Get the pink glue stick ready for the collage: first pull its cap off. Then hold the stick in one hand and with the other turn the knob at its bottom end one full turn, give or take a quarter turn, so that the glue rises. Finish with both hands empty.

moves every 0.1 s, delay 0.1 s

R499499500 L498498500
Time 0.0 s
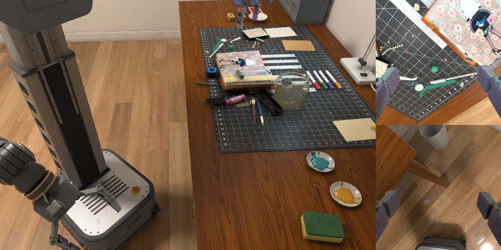C543 R449653330561577481434535434106e353619393 L565647571500600500432500426106e489568550

R499502500 L498501500
R499509500e501509500 L498508500e500510499
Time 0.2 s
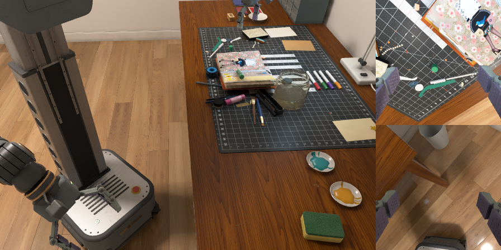C543 R449653330561577481434535434106e353619393 L565647571500600500432500426106e489568550

R499518500e501518500 L498518499e500519500
R498526500e501526500 L498526499e500527500
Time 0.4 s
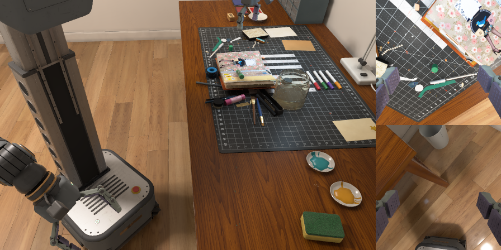C543 R449655330561577481434535433106e353619393 L565648571500600500432500426106e489569549

R499527500e501529500 L498527500e500529500
R499524500e500527499 L499523500e500525501
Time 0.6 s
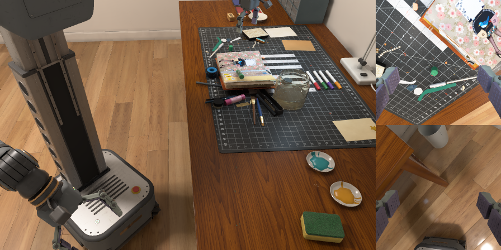C543 R449659330561577481434535434106e353623394 L565653571500600500432500426106e489573549

R499515500 L498514500
hold
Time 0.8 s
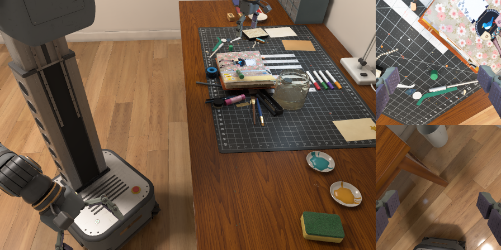C543 R449663330561577481434535434106e353628394 L565657571500600500432500426106e489578549

hold
hold
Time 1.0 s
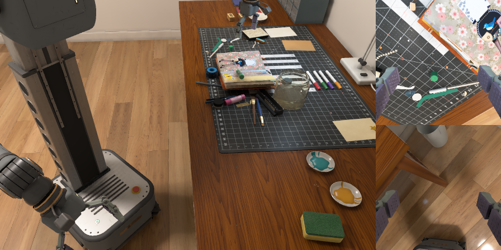C543 R449664330561577481434535434106e353630393 L565658571500600500432500426106e489580550

hold
hold
L501499493500504499500
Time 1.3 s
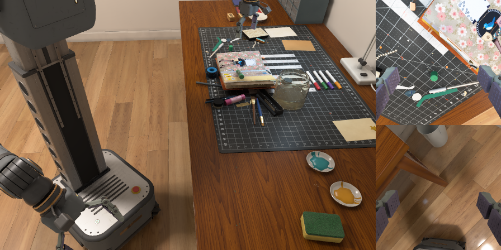C543 R449664330561577481434535434106e353630393 L565658571500600500432500426106e489579550

L504499484501509498500
L510499470501517497500
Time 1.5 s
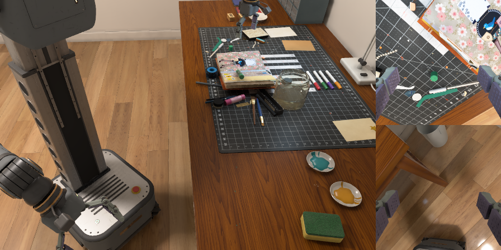C543 R449664330561577481434535434106e353630393 L565658571500600500432500427106e489580550

L514499457502523496500
L518500446502530496500
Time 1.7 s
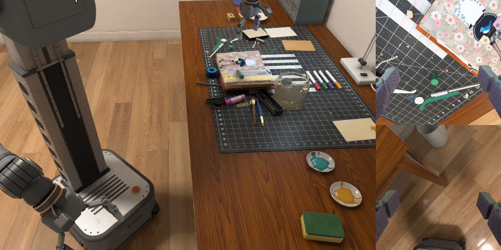C543 R449664330561577481434535434106e353630393 L566658568501600501427501432106e489579550

L519500438503534495460
L515500433504536495460
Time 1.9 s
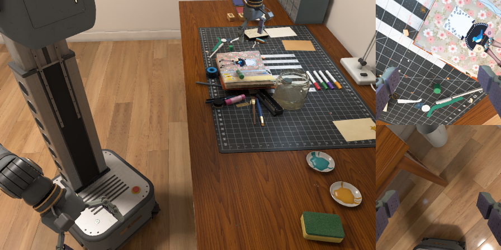C543 R449664330561577481434535434106e353630393 L569658560503600502417504444106e489580550

L509499431504536495460
L499499431505536495460
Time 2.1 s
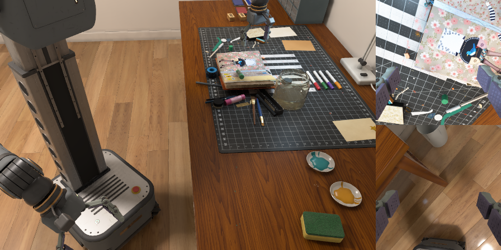C543 R449664330561577481434535434106e353630393 L572658549506600503408507461102e489583548

L492498431505536495460
L482498433506536495462
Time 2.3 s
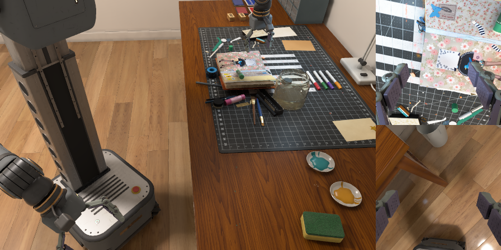C543 R449664330561577481434535434106e353630393 L573658538510599504402510481078e489584548

L475498435506536496500
L467497438507536497500
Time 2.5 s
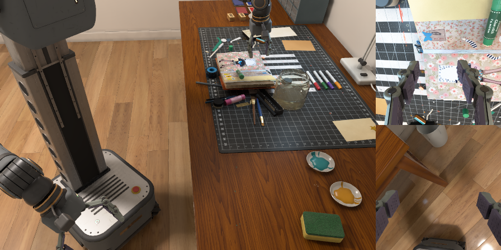C543 R449664330561577481434535434106e353630393 L572658527514599505401513501048e488584549

L462497440507536497500
L458498443508536497500
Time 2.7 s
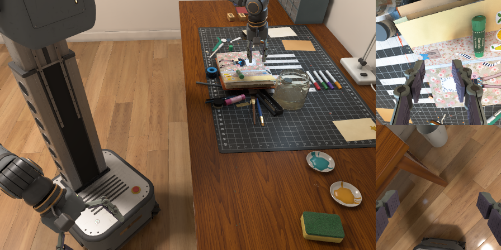C543 R449664330561577481434535434106e353630393 L567658517517598506404515522040e487583550

L456500445509536498500
L455504446509536498500
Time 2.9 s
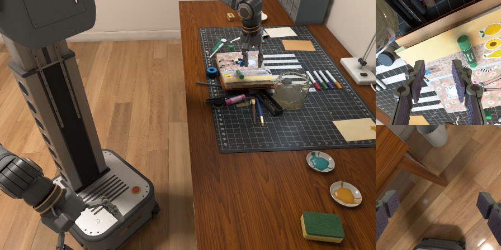C543 R449664330561577481434535434106e353630393 L561658507520598507410516541040e487581551

L456508447510535498500
L459515452510533498500
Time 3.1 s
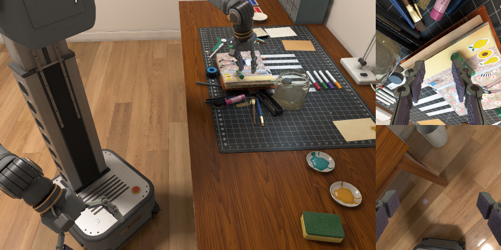C543 R449664330561577481434535434106e353630393 L554658498523597508421514559040e485585551

L464521459510530498500
L472523470508524499500
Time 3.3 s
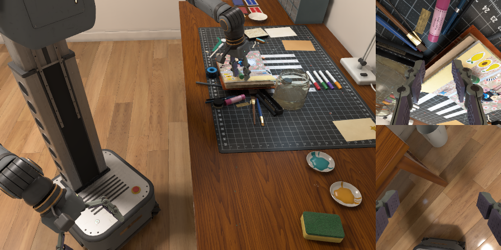C543 R449664330561577481434535434106e353630393 L547660490526596509434511574040e481596548

L480521481506518499500
L488513491
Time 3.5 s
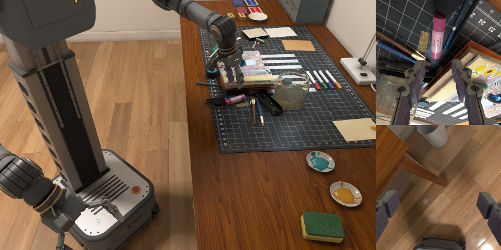C543 R449664330561577481434535434106e353630393 L542664484528595510446507584040e476608543

hold
hold
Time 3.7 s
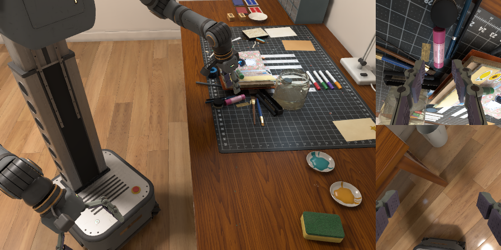C543 R449664330561577481434535434106e353630393 L539667482530595510453505588040e472613541

L499500500500501500500
hold
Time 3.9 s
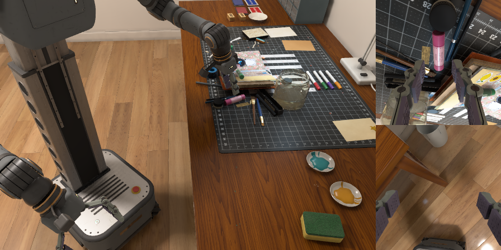C543 R449664330561577481434535434106e353630393 L539668482530595510454505589040e472613540

L500499500
hold
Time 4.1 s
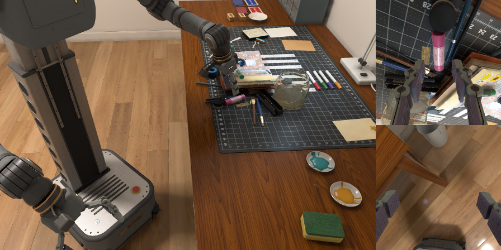C543 R449664330561577481434535434106e353630393 L539668482530595510455505589040e472613540

R499499500 L501502501500499500492
L502509502
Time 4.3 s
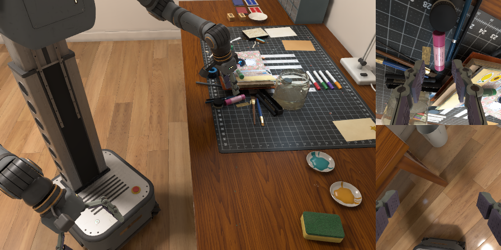C543 R449664330561577481434535434106e353630393 L539668482530595510455505589040e472613540

L505517502
L507524502
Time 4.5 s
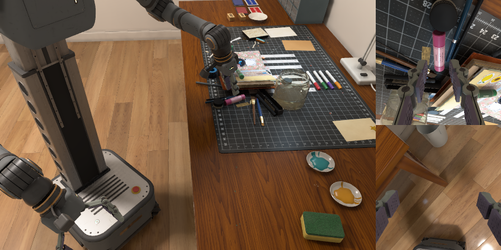C543 R449664330561577481434535434106e353630393 L540669482530595510454505589032e471614539

L508525502
L506521501
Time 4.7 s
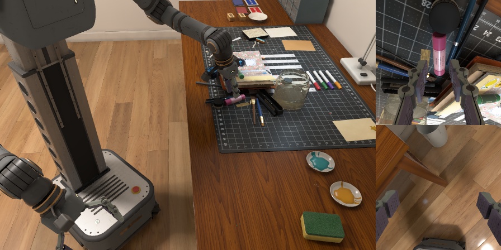C543 R449664330561577481434535434106e353630393 L541674482529595510454505589032e470616538

L505515500
L504511499
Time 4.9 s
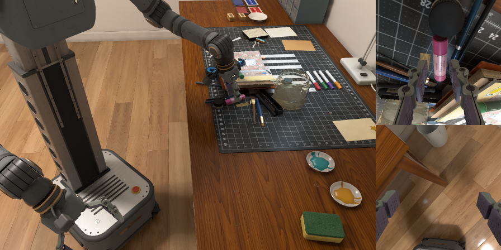C543 R449664330561577481434535434106e353630393 L542677482529595510454505589032e469618535

L504510498
L504509497500500499500
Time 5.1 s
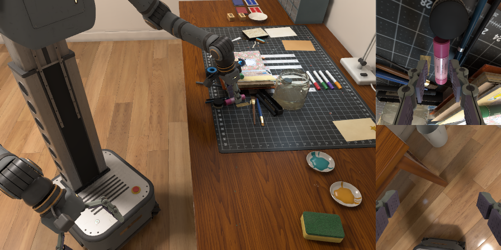C543 R449664330561577481434535434106e353630393 L543679482529595510454505589032e468620534

L504507497
hold
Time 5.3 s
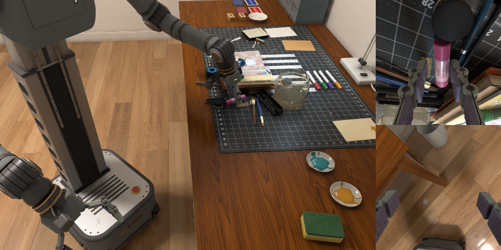C543 R449664330561577481434535434106e353630393 L544681482530595510454505589032e468621532

hold
hold
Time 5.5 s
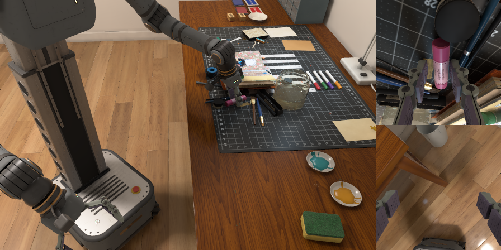C543 R449664330561577481434535434106e353630393 L544682481530595510454505589032e468622531

L499499500500500500468
hold
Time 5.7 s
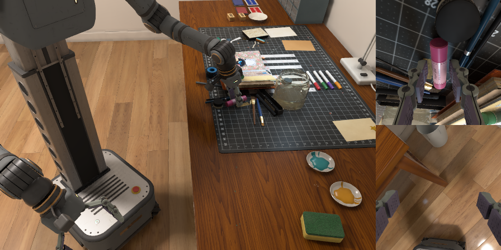C543 R449664330561577481434535434106e353630393 L544682481530595510454505589032e468622531

hold
hold
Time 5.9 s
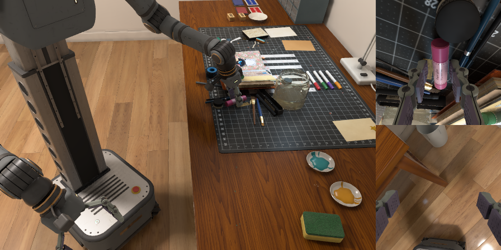C543 R449664330561577481434535434106e353630393 L544682481530595510454505589029e468622530

hold
hold
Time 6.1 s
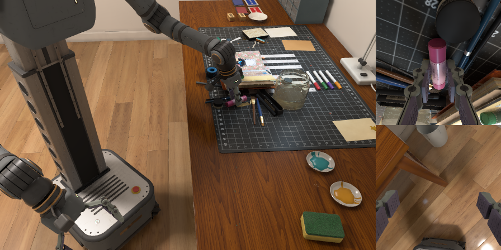C543 R449664330561577481434535434106e353630393 L544682481530595510454505589020e468622530

hold
hold
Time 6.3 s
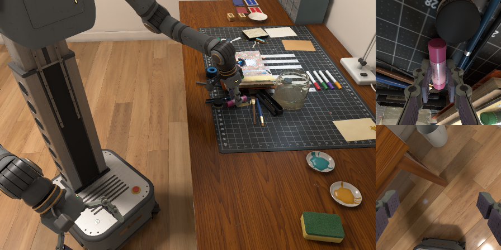C543 R449664330561577481434535434106e353630393 L544682481530595510454505589020e468622530

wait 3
L499498501
hold
L499497501
L499498501
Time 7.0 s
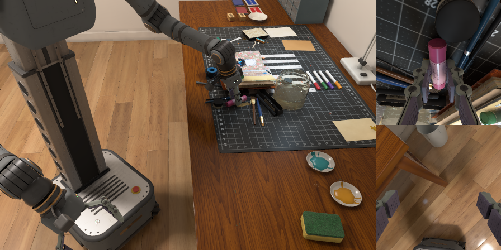C543 R449664330561577481434535434106e353630393 L544682481530595510454505589020e468622531

hold
hold
R503497503504502499500 L498490500
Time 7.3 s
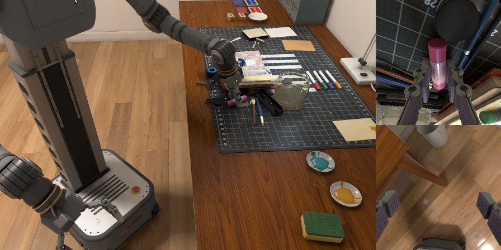C543 R449664330561577481434535434106e353630393 L544681481530595510454505589020e468621531

R509495507508505498500 L498480498
R518491514516510496500 L497463495499500500500
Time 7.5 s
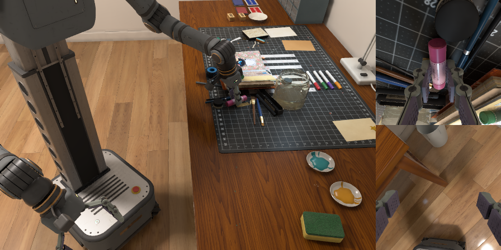C543 R449664330561577481434536434106e353630393 L544681481530595510454505589020e468621531

R526488520523514495460 L497451491498499500500
R535484526531519495460 L494445480494496501500
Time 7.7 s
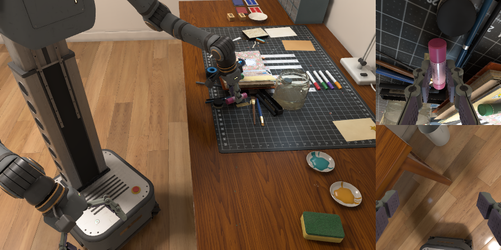C543 R451663331561577484432541439106e356631394 L544677481530595510454505589020e469620532

R541482530536522495460 L490447468489492502500
R544480533540524497460 L486459453483487504500
